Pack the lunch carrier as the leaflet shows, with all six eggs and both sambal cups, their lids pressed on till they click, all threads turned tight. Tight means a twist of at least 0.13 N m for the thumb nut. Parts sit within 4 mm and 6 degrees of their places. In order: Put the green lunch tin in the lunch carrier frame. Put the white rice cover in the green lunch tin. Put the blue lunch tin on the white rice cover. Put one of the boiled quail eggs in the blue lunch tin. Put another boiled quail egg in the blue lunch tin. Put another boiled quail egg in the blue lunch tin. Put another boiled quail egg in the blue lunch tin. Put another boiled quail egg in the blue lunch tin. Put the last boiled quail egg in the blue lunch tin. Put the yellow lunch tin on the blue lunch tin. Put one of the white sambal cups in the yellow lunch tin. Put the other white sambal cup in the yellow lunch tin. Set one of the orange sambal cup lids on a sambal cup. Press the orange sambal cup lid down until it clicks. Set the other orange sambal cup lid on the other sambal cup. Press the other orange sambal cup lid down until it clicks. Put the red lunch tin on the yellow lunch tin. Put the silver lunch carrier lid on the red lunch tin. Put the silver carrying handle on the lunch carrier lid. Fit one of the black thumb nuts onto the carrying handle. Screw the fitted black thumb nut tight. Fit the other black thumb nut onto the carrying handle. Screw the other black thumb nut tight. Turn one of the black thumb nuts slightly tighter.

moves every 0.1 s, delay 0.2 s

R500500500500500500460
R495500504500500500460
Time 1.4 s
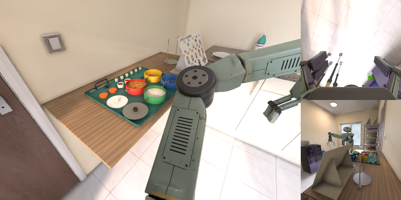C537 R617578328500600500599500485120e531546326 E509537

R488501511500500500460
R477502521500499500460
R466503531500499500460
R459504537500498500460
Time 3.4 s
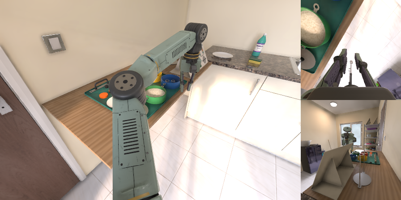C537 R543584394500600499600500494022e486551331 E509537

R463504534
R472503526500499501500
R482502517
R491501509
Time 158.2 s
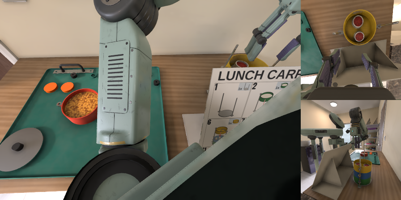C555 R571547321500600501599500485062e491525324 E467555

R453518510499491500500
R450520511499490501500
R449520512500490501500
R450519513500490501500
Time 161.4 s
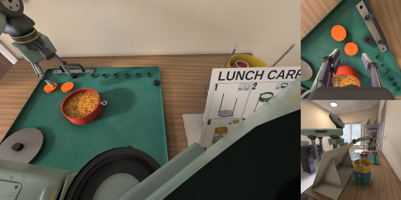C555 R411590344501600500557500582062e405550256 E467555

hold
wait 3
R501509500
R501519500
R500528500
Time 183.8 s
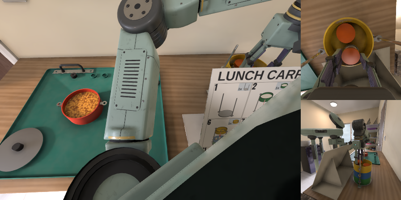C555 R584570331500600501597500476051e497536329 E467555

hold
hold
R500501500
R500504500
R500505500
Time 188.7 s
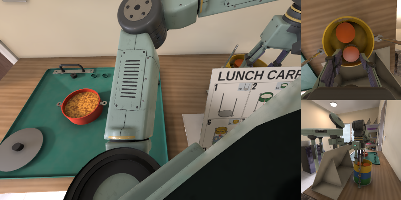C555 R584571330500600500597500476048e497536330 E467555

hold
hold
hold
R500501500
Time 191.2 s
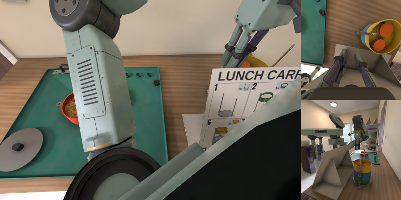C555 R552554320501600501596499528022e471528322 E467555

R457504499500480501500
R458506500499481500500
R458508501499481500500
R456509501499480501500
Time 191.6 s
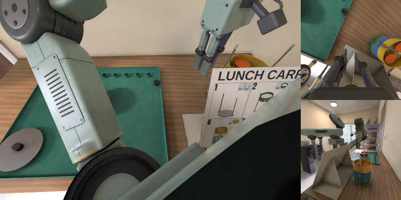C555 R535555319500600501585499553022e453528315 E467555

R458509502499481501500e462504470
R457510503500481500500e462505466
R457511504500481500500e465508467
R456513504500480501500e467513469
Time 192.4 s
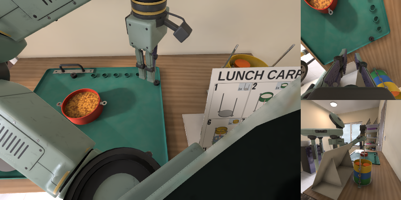C555 R498564321500600501542499591022e422537291 E467555

R456514505500481501500e481506460
R457514506500481501500e487497455
R457513506500480500500e490497457
R457513505500481500500e491503465
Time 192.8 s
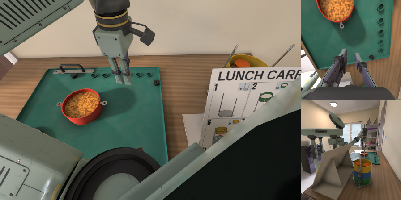C555 R480570323500600500515500599022e412541276 E467555

R456514505500481501500e491509471
R457514506500481501500
R458513505500481501500
R456514505500480500500
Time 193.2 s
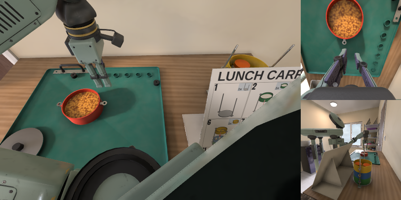C555 R461576326500600500487500599022e408542260 E467555

R457514505500480500500
R458514506501481501500
R461513506501483501500
R464511504500484501500e501497486
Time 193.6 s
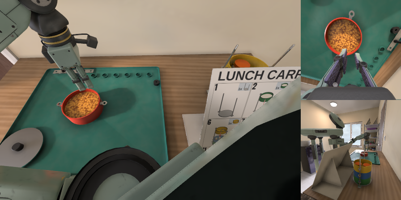C555 R443582328501600500459501591022e406547251 E467555

R475507503500489501500e504488488
R485504502500493501500e505487492
R493502501e503493496
hold
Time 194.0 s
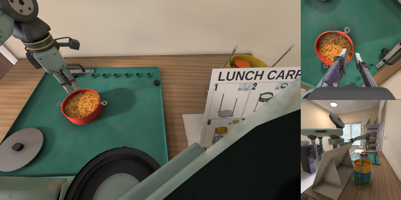C555 R430586329500600500442500582022e406546245 E467555

hold
hold
R500500500
hold
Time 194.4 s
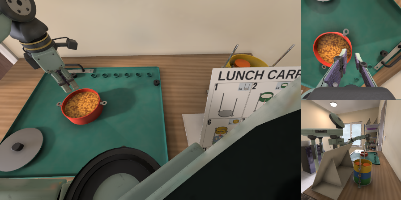C555 R429586330500600500441500581022e407544244 E467555

hold
R500507501
R500514501
R500520501500499499500
R501521501
R500517500
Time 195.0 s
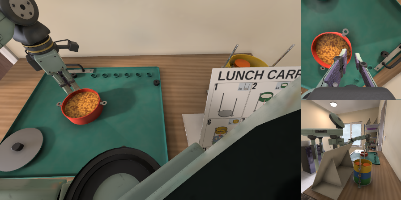C555 R429589330499600500441500581022e406546244 E467555

R500511500
R500505500
hold
hold
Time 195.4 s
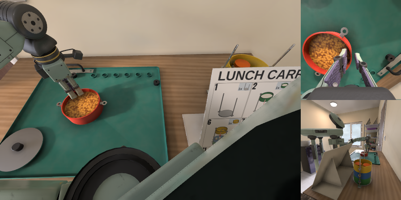C555 R429596330500600500440500580022e405549244 E467555

R500500500500500500478
hold
hold
hold
hold
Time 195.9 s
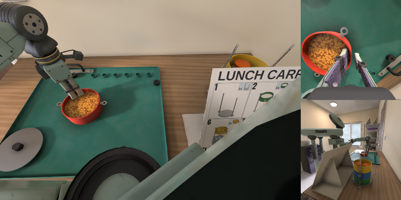C555 R429596330500600500440500580016e405549244 E467555

hold
hold
hold
hold
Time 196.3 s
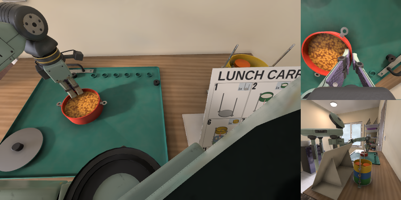C555 R429596330500600500440500580007e405549244 E467555

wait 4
R500500501
hold
hold
hold
R500490500
R500479500
R500471500
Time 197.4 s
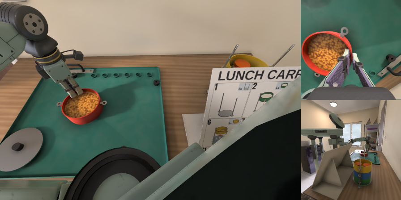C555 R429596330500600500440500580007e405549244 E467555

R503468501
R514469506
R527475511
R539480515
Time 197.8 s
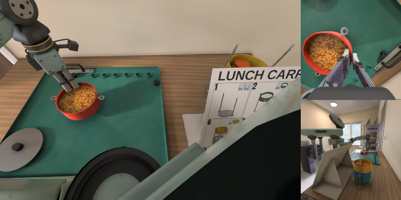C555 R429588330500600500440500580007e406544245 E467555

R546483518500501500500
R550484520
R550486520e511489540
R550487520e511496545
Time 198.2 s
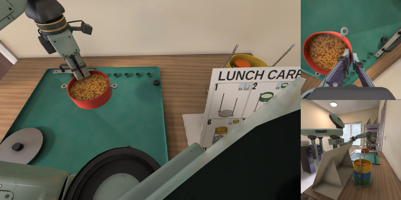C555 R444577336500600501440499580007e410537255 E467555

R549488520e514496544
R551487520e516500548
R550487520e520498546
R550488520
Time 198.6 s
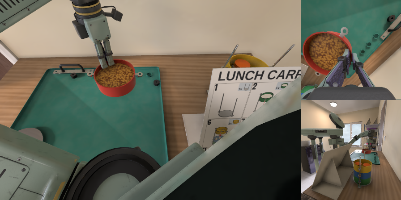C555 R465572345499600500441499581007e415533273 E467555

R549487520e528494542
R550486519e529500544
R551487520500501499500
R550488520
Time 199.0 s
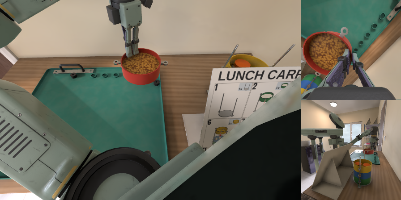C555 R486567353499600500441499580007e426531292 E467555

R549487519e540497535
R550487520e542504537
R550488521e546501533
R550487520
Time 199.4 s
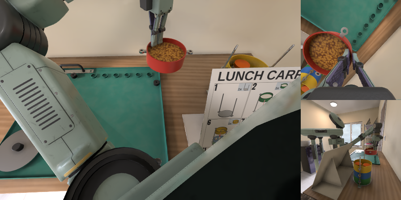C555 R508562362499600500441499581007e441529308 E467555

R549486519
R551486520500501500500
R551488521
R550488520
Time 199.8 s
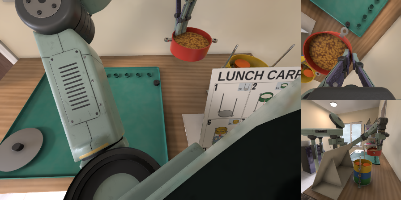C555 R529556370500600500441500581007e462528320 E467555

R547487519
R546487518
R541489517
R529492513
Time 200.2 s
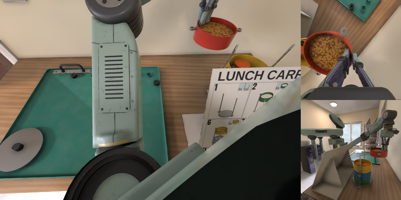C555 R550551379499600499442500581007e489527325 E467555

R517494508e534499492
R507496504e516498493
Re505499496
hold
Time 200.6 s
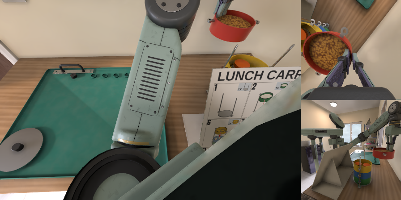C555 R564549384499600500442500581007e512529323 E467555

hold
hold
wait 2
R503499492499500499500
R506499483
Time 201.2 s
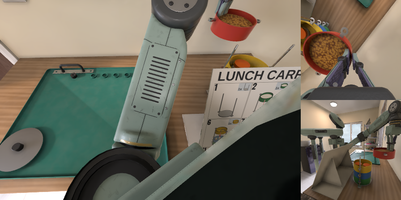C555 R564548384499600501442499581007e513528322 E467555

R510498470
R513497459e474493501
R515497454e479496501
R515497453e485498500
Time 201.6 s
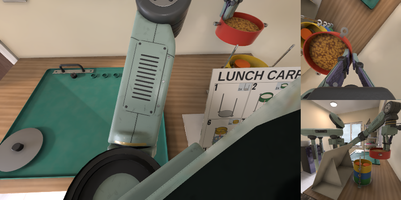C555 R567548376500600501442499581007e507526322 E467555

R514498457e492499500
R512498464e496499500
R509498475e499500500
R506498484e501500500
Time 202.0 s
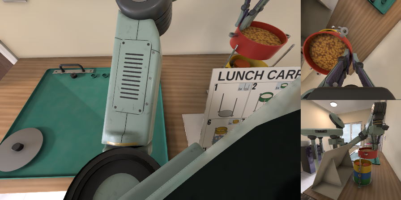C555 R573547357500600501442499581007e499524322 E467555

R503499493
R501499498
R500499500
hold
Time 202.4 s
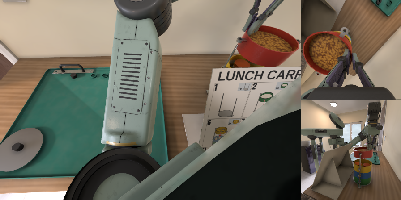C555 R575547351500600500442500581007e499524322 E467555

hold
R500500500
R500503500
R500504500
R500505499
R500505499
